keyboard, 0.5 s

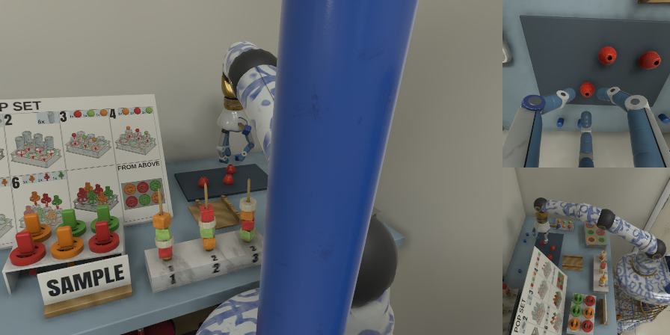R -39 368 939, -2 100 7, -100 -2 7, 39, tips 0 -28 147, 24 14 147, -24 14 147. Base. Camera 438, 2 40 92, 100 -5 0

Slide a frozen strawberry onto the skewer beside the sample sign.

> a1 f11 w1 q1 x1
